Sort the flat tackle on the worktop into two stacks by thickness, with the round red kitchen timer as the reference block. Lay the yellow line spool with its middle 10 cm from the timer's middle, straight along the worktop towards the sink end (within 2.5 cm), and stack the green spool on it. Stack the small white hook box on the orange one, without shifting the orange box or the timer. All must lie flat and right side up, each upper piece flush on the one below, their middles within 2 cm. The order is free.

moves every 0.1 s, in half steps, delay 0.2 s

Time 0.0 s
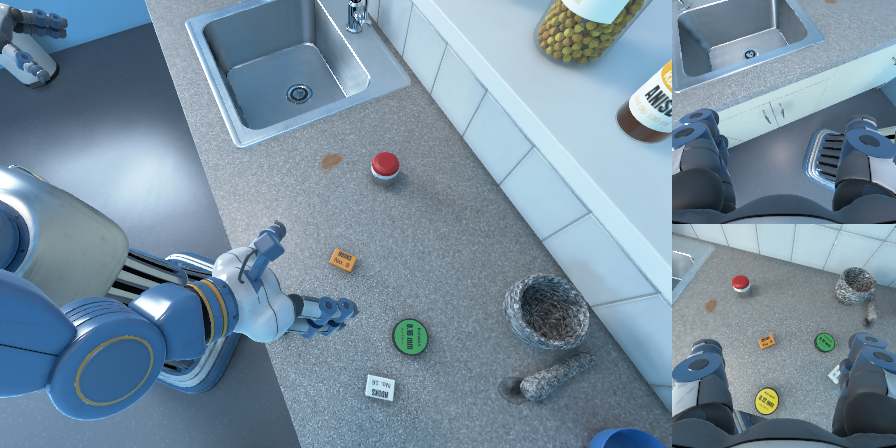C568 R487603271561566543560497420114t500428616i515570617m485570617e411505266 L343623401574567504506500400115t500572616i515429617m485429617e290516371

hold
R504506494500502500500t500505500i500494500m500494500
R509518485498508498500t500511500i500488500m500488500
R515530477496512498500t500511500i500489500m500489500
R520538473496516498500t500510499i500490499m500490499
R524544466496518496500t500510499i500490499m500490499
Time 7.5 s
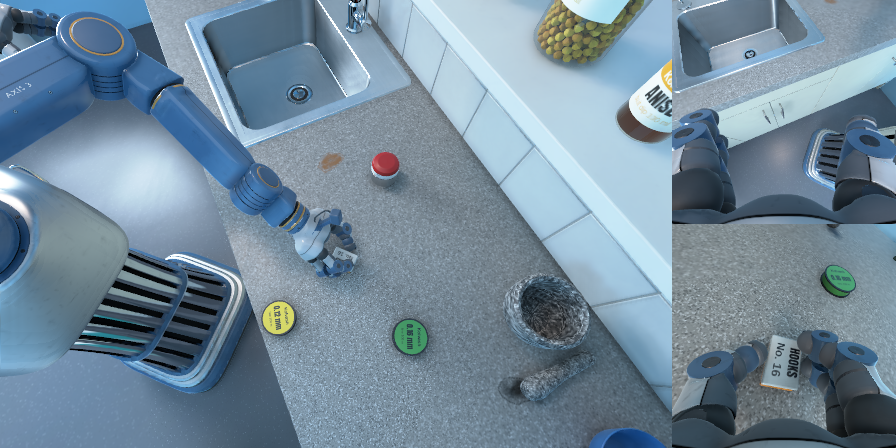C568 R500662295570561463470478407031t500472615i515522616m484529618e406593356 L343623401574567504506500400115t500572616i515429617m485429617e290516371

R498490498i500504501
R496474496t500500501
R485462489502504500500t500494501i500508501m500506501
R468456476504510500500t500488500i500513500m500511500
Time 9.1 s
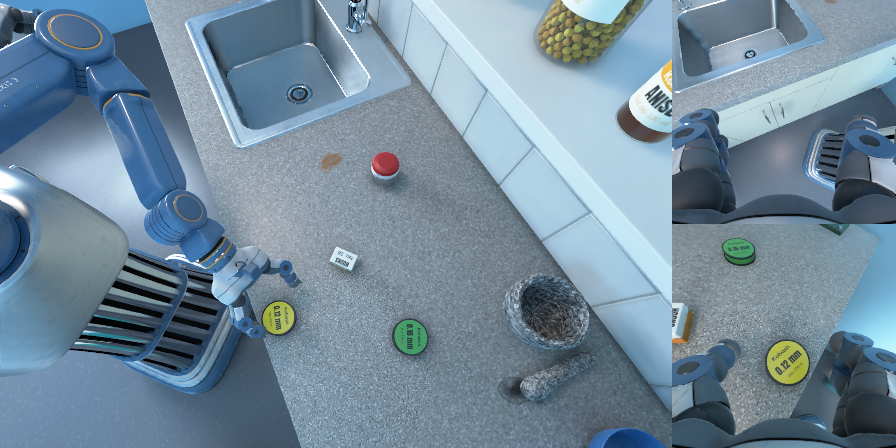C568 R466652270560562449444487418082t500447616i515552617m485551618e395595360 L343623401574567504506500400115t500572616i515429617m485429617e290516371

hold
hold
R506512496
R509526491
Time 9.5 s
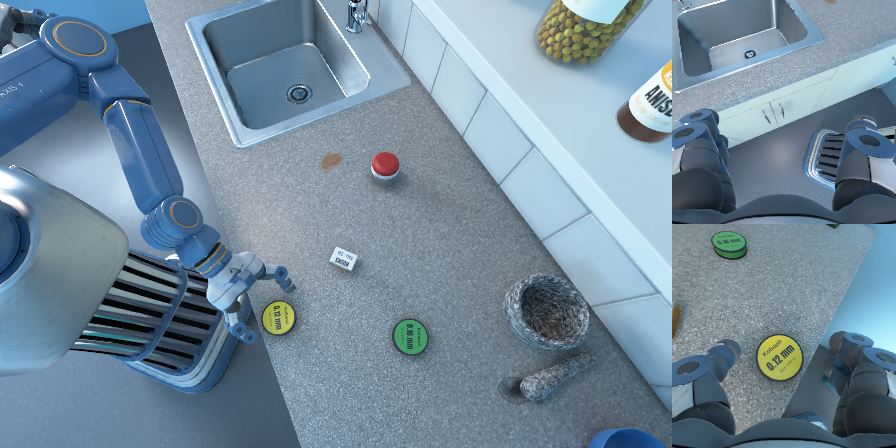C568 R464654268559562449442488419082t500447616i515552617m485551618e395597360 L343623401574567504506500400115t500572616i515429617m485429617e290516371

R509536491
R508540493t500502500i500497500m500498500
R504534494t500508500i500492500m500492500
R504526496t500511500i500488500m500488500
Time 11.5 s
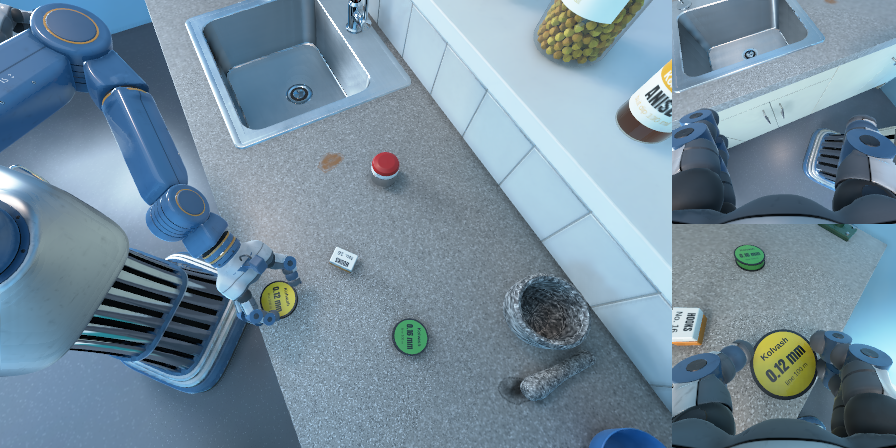C568 R471648274562563453448488416056t500459616i515533617m483543618e395590361 L343623401574567504506500400115t500572616i515429617m485429617e290516371

R542500597500488500500m502490499
R542500597500488500500
R540500598500486498500
R540498598502486498500m502489498
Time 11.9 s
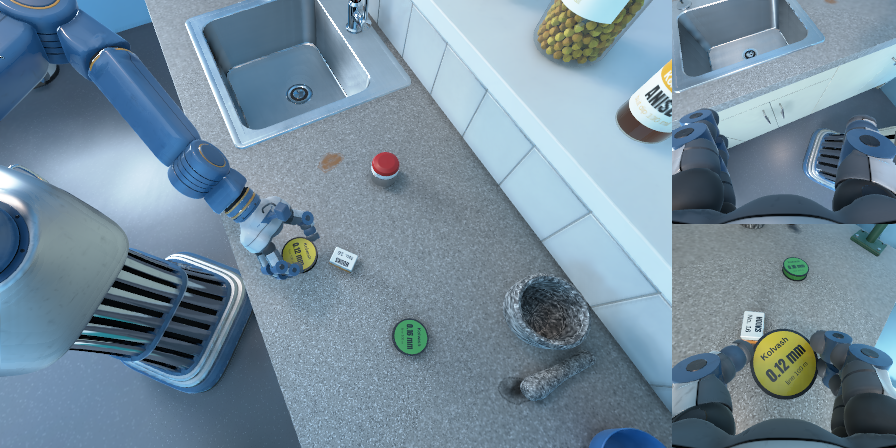C568 R480646295566563458456488411056t500459616i515533617m484543618e391579363 L343623401574567504506500400115t500572616i515429617m485429617e290516371

R540500598502488500500
R542500595500488500500i500499500
R542500595500486500500
R542500597500486500500
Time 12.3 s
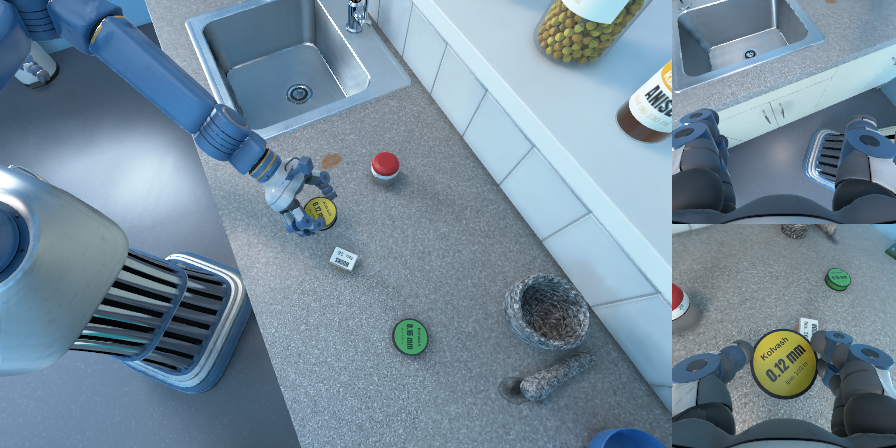C568 R490646317570562465464488407056t500459616i515534617m484543618e393569362 L343623401574567504506500400115t500572616i515429617m485429617e290516371

R542500597500488500500m502490499
R542498597500488500500e550476475
R542498597500488500500e547492477
R540502596502486500500
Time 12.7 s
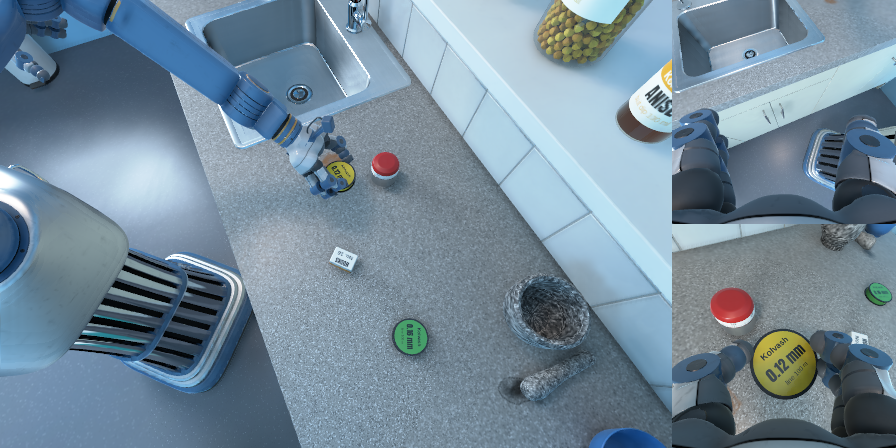C568 R500646338573562471473488404056t500459616i515533617m484543618e403560358 L343623401574567504506500400115t500572616i515429617m485429617e290516371

R540508594502486500500
R536524584500488500500
R529540570500490500500
R519552547502490500500
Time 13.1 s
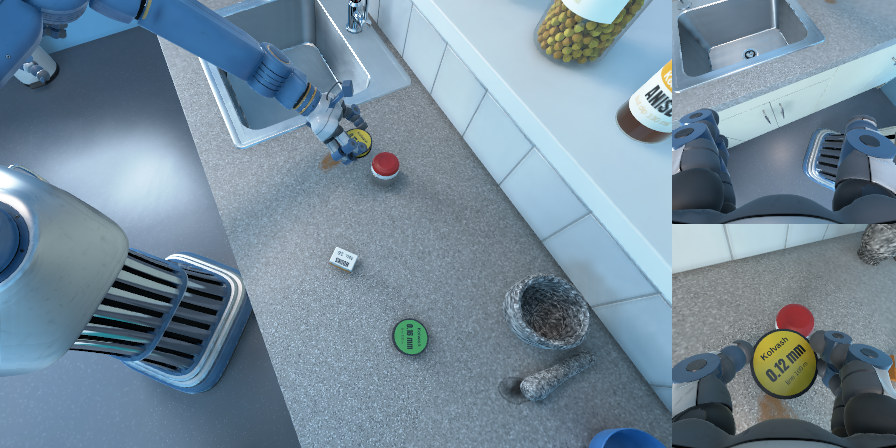C568 R509646359575562479482488402056t500459616i515533617m484543618e413561352 L343623401574567504506500400115t500572616i515429617m485429617e290516371

R510552525502492500500
R503544510500494500500
R500530502500496500500
R500516500
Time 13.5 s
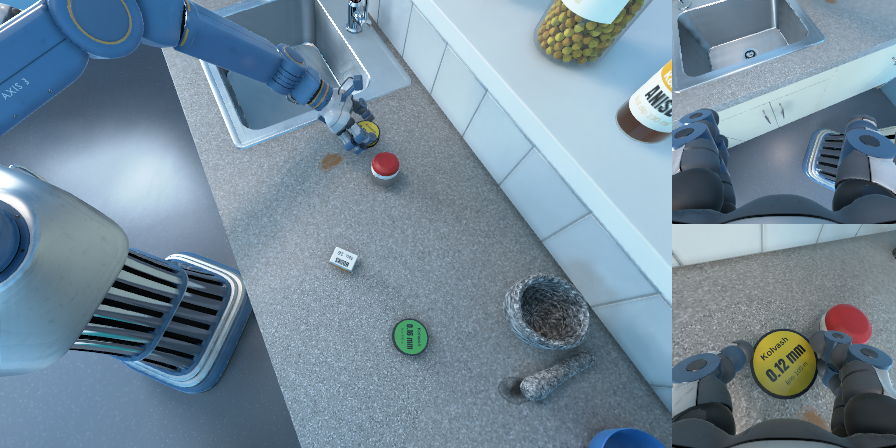C568 R514656370576562483488488401056t500459616i515533617m484543618e420574349 L343623401574567504506500400115t500572616i515429617m485429617e290516371

hold
hold
hold
hold
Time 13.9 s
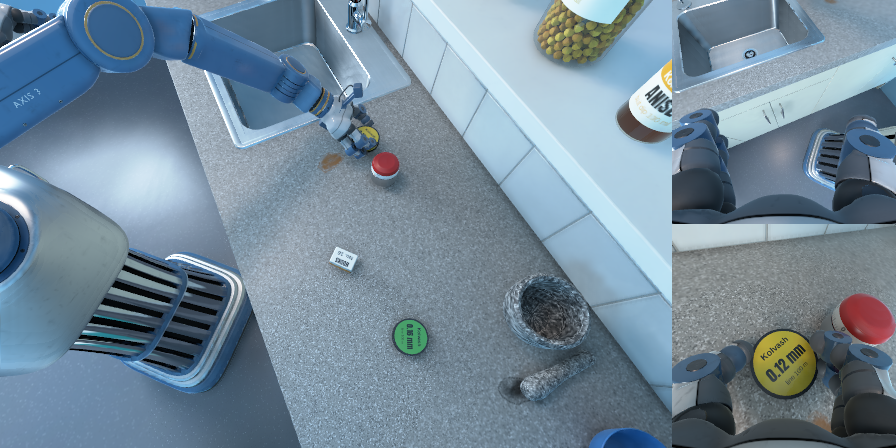C568 R514661370577562485490488401056t500459616i515533617m484543618e420578349 L343623401574567504506500400115t500572616i515429617m485429617e290516371

hold
R500498500
hold
R500498498
R500498498
hold
R500500500
R500506500
R498514500
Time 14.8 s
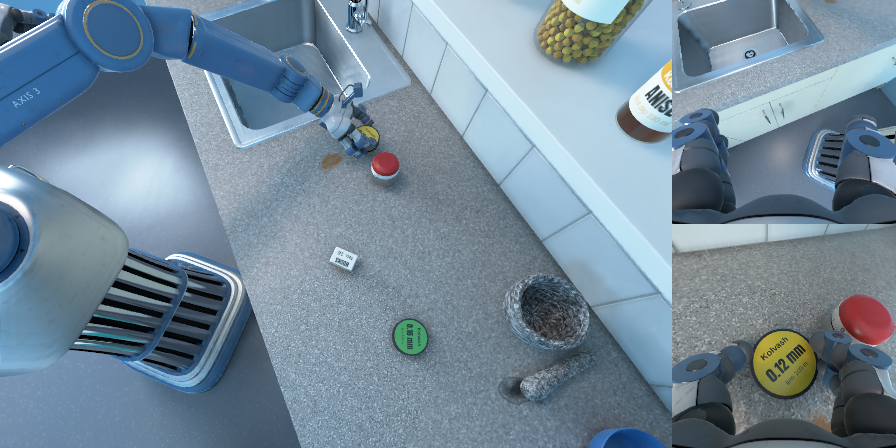C568 R514660370577562485490488401056t500459616i515533617m484543618e420577349 L343623401574567504506500400115t500572616i515429617m485429617e290516371

R498518502
R500516500
R500510500
R500506498t500504500i500501500m502492499
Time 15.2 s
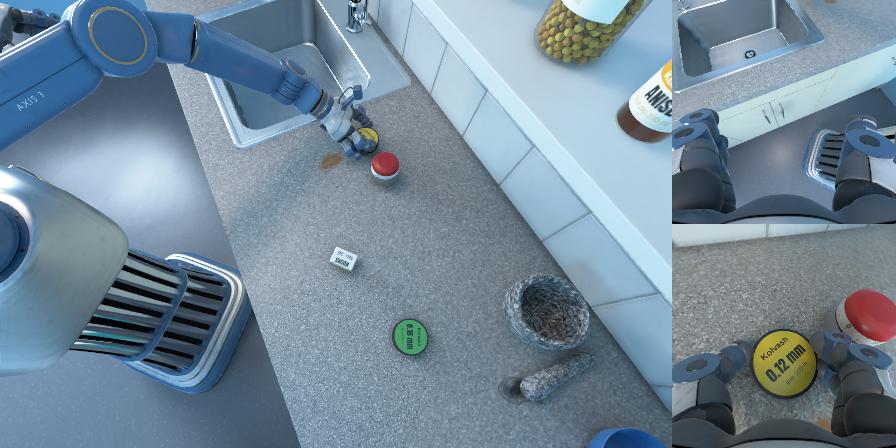C568 R514663370577562484490488401056t500459616i515533617m484543618e421580349 L343623401574567504506500400115t500572616i515429617m485429617e290516371

R500504498t500501500i500501500m501497500
R500502500t500499500m500501500
Rt500499500i500501500
Rt500498500i500502500m499502500
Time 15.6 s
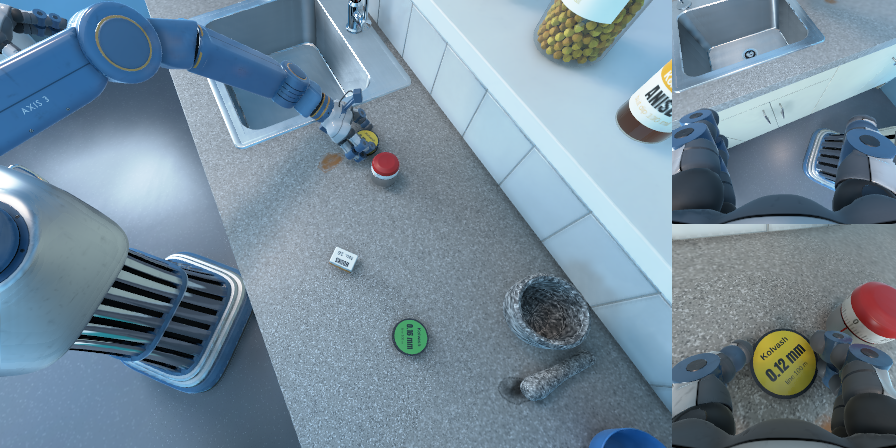C568 R514665370577562485490488401057t500459616i515533617m485543618e421582348 L343623401574567504506500400115t500572616i515429617m485429617e290516371

Rt500498500i500503500m499502500
Rt500494500i500508500m499506500
Rt500491500i500513501m500509500
Rt500491500
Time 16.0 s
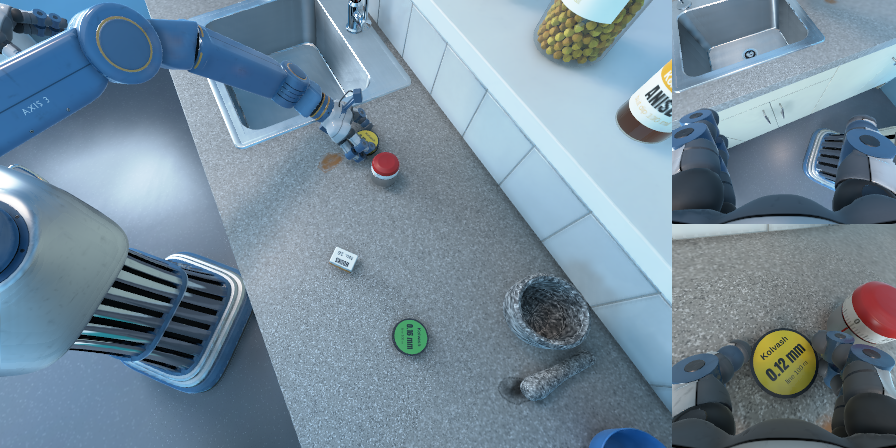C568 R514665370577562485490488401061t500457616i515535617m485546618e421582348 L343623401574567504506500400115t500572616i515429617m485429617e290516371

Rt500492499m500503499
Rm500498500
R500490498t500496500m500496500
R500470498e490472507
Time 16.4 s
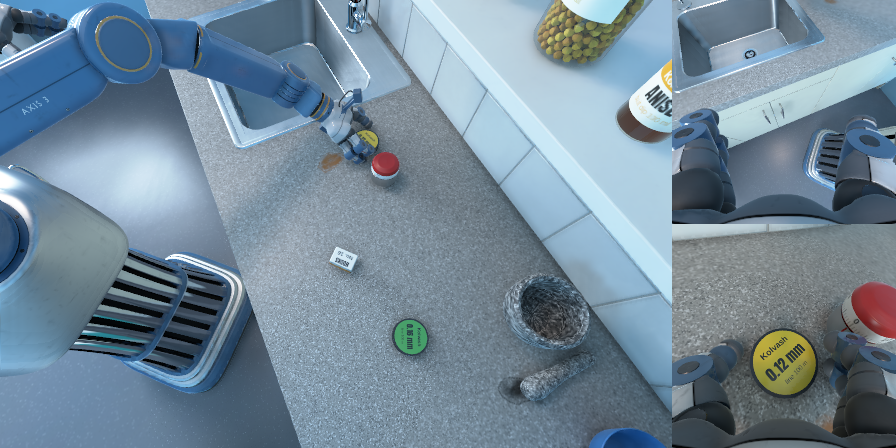C568 R514665370577562485490488401078t500448616i515547618m485552618e421582348 L343623401574567504506500400115t500572616i515429617m485429617e290516371

R501446492i500505500m500501500e487450511 Le500502500
R501426482t500500501
R505424460
R510434431500500498500t500501500
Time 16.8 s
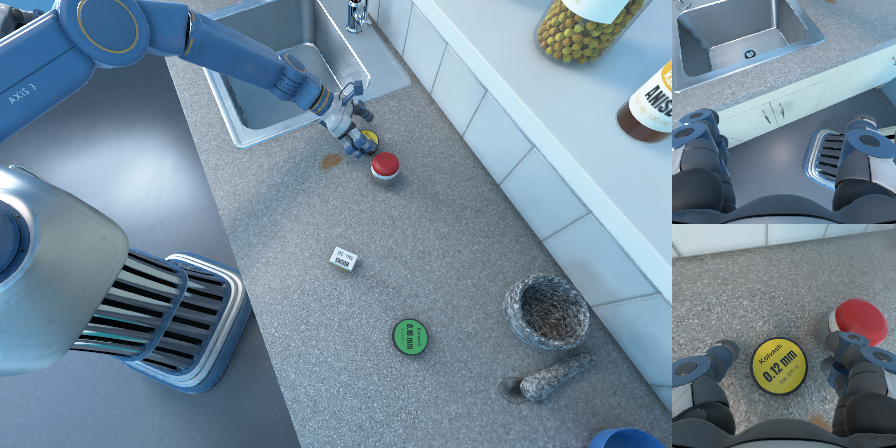C568 R514657369577562485490488401082t500445616i515549618m485550618e419576350 L343623401574567504506500400115t500572616i515429617m485429617e290516371

R512458409
R513480397
R515494391
R515500389
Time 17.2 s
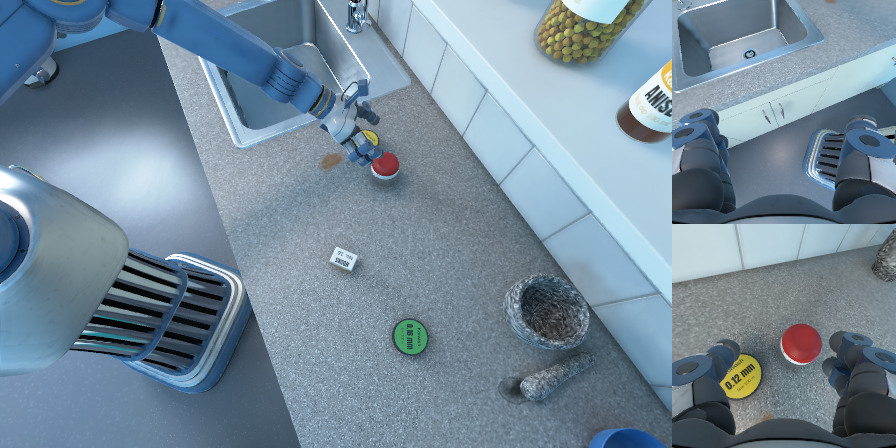C568 R516645353577562485490488401083t500446616i515552618m485552618e416562351 L343623401574567504506500400115t500572616i515429617m485429617e290516371

R515500391500502498500e477570520
R515498391e495572508
R515498391498500498500e508564495
R515500391e519560487
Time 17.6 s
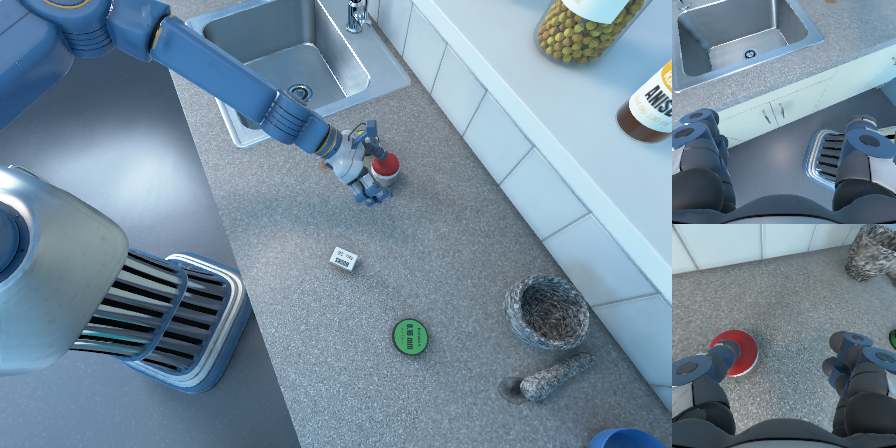C568 R519645330577561484490488401083t500446616i515552618m485552618e411572355 L343623401574567504506500400115t500572616i515429617m485429617e290516371

R515498391500500498500e529556478
R513502391500500498500e536550472
R515498391
R515502389500500498500
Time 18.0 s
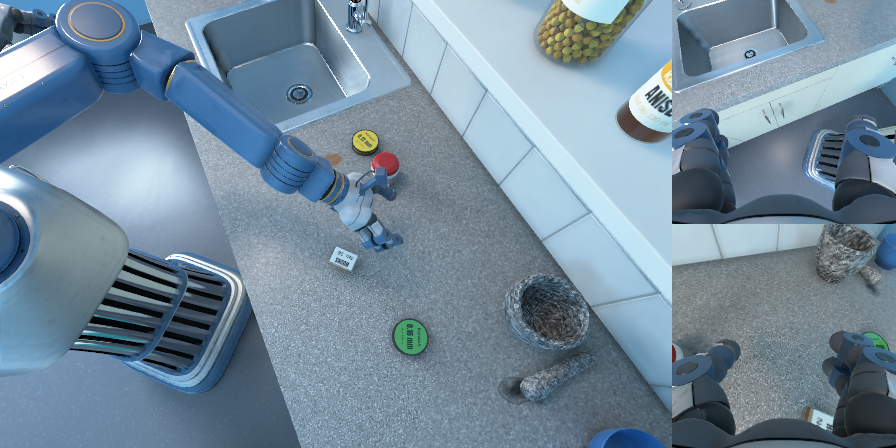C568 R522645306578561484490488401083t500446616i515552618m485552618e415585352 L343623401574567504506500400115t500572616i515429617m485429617e290516371

R515500391
R513500391
R513502393500500498500
R513506399e546532439
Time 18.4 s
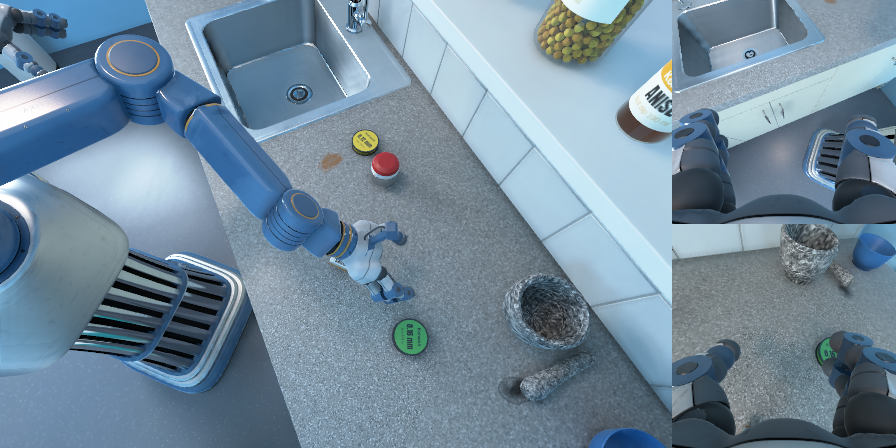C568 R524645282579560484490488401083t500446616i515552618m485552618e425593343 L343623401574567504506500400115t500572616i515429617m485429617e290516371

R512516411
R510528431
R505534456
R501534478500500498500
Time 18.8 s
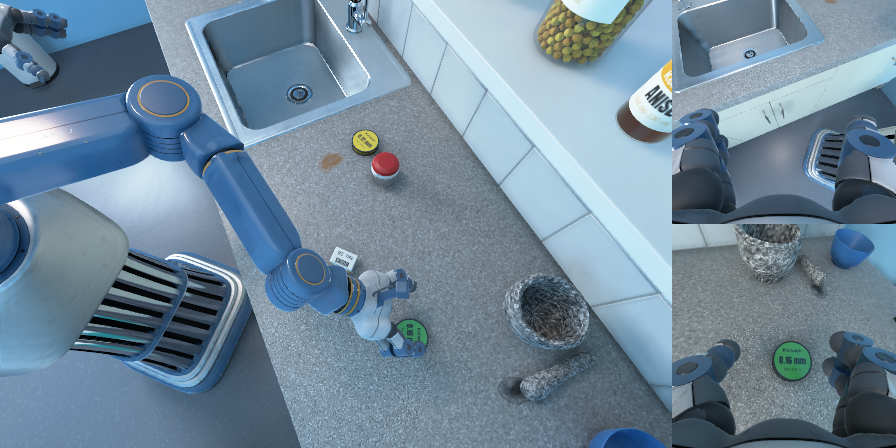C568 R527647261579559484490488401083t500446616i515552618m485552618e435599330 L343623401574567504506500400115t500572616i515429617m485429617e290516371

R499524492
hold
R500502500
hold
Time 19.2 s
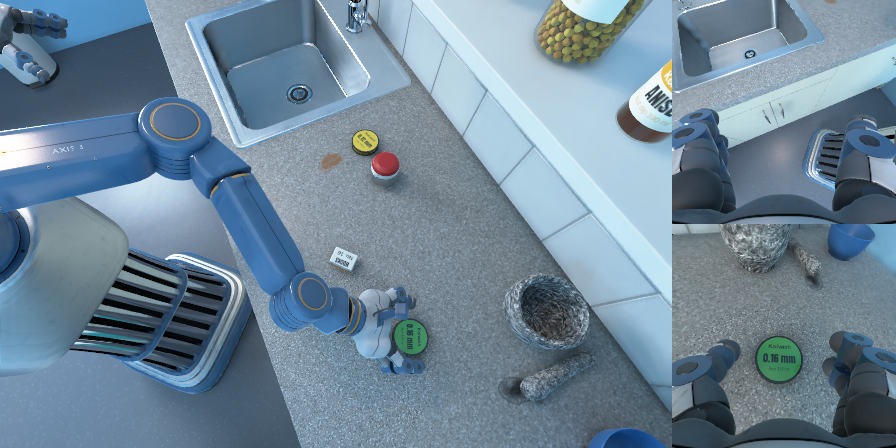C568 R527653256580558484490488401083t500446616i515552618m485552618e437604324 L343623401574567504506500400115t500572616i515429617m485429617e290516371

hold
hold
R506512500
R512526499
R512536497e499524484
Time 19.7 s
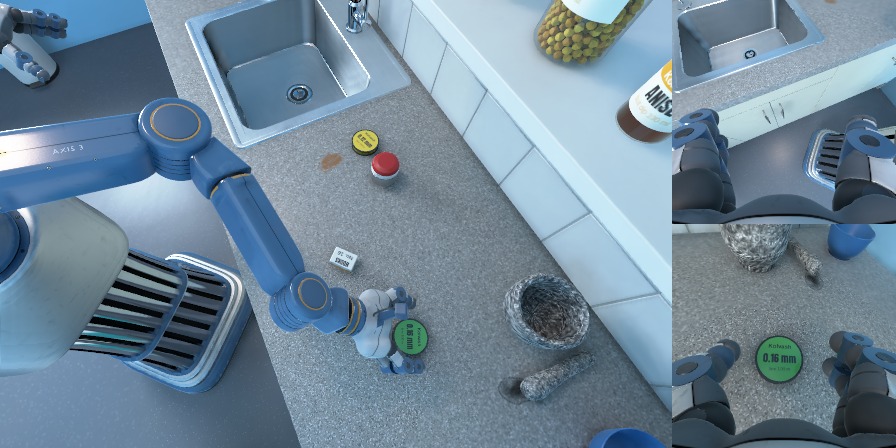C568 R527654256580558484490488401083t500446616i515552618m485552618e437604324 L343623401574567504506500400115t500572616i515429617m485429617e290516371

R510538495t500503500i500498500m500498500
R508534497t500508500i500493500m500492500e503510486
R506526500t500512500i500489500m500489500e509494489
R504512502t500512500i500489500m500489500e506494496
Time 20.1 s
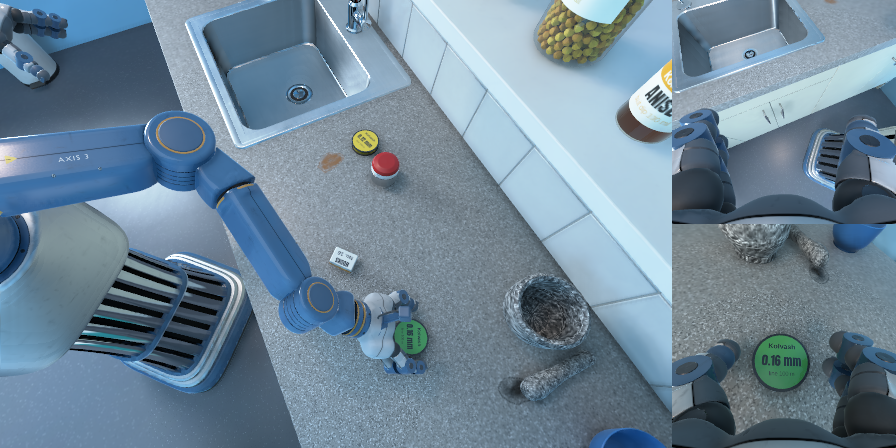C568 R530661256580559484490488401082t500447616i515552618m485552618e437608321 L343623401574567504506500400115t500572616i515429617m485429617e290516371

Rt500501500i500499500m500499500e500504498
Rt500504499i500497499m500497499
R500500500t500506499i500496499m500494499
Rt500509499i500493499m500492499
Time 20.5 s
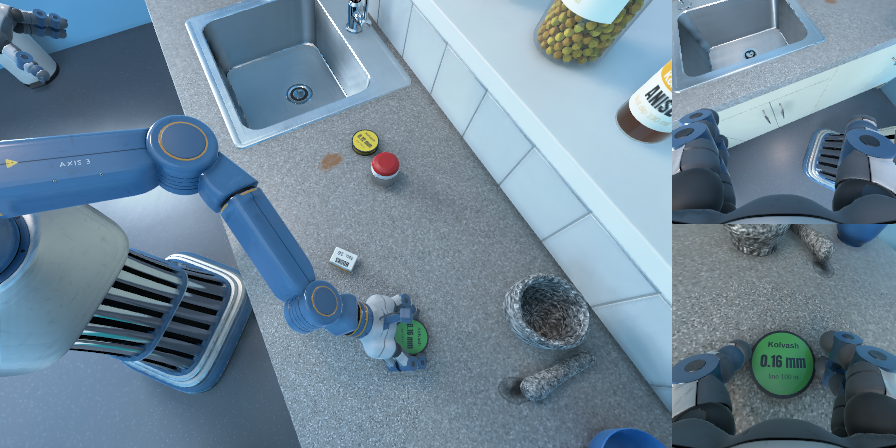C568 R531664256580558484489488401063t500457616i515542618m485543618e438608319 L343623401574567504506500400115t500572616i515429617m485429617e290516371

R500500500t500508499i500494499m500492499
Rt500508499i500495500m500491499
Rt500508499i500496500m501490499
R500500500500500502500m501489499
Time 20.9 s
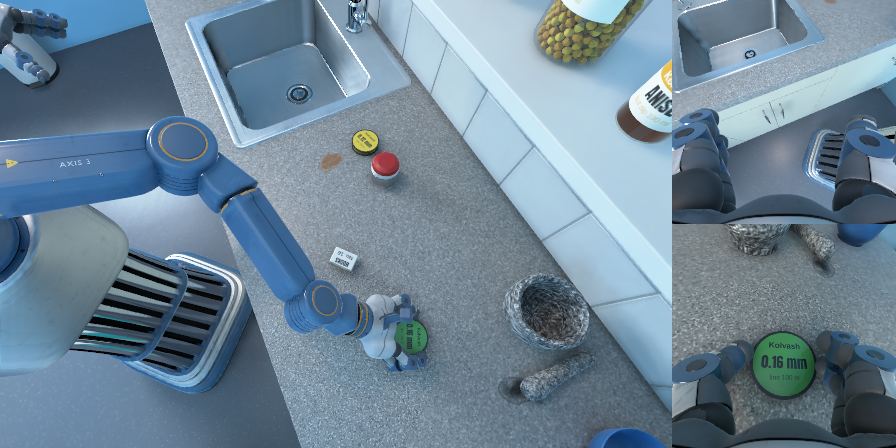C568 R531664256580558484490488401058t500459616i515538617m484543617e438608319 L343623401574567504506500400115t500572616i515429617m485429617e290516371

R498502500
hold
Rt500506499m500490499
hold
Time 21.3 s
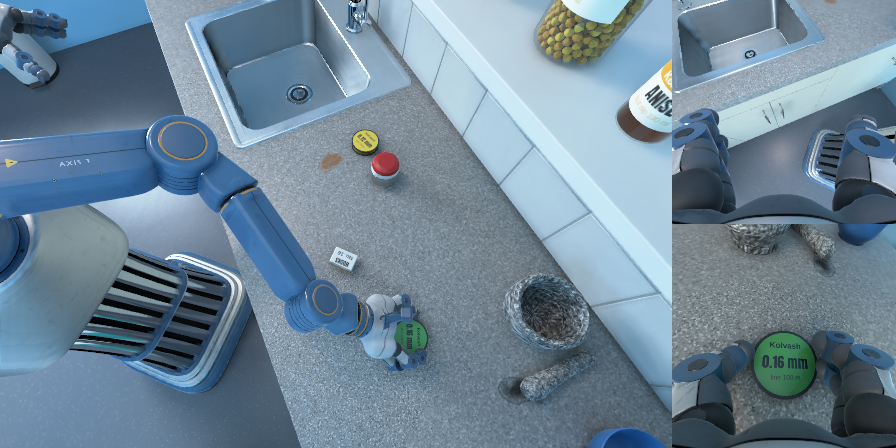C568 R530664256579559484490487401056t500460616i515534617m485543618e438608319 L343623401574567504506500400115t500572616i515429617m485429617e290516371

Ri500501500m500491499
R500492500t500505499
R500476500
R500456502m501490499
R498440506
R496430526
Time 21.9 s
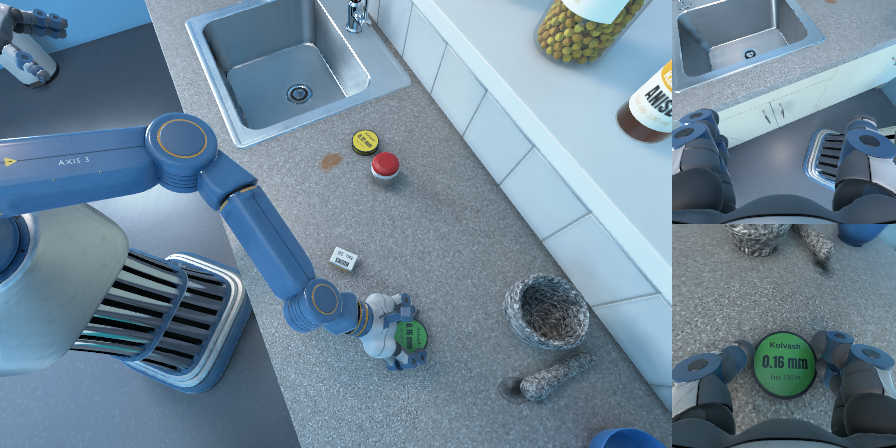C568 R530662257579559484490488401056t500460616i515535617m484544618e438606320 L343623401574567504506500400115t500572616i515429617m485429617e290516371

R492428555
R487444577
R484468593
R485488601e448480564
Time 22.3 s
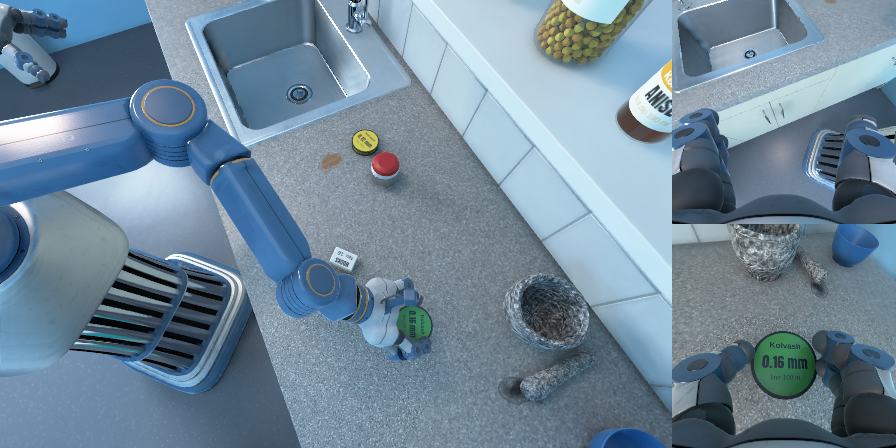C568 R529648263579559484490488401056t500460616i515535617m484543618e438596328 L343623401574567504506500400115t500572616i515429617m485429617e290516371

R485496603e444486560
R483500603500500498500e449478551
R483500603e449472547
R483500605e451474541
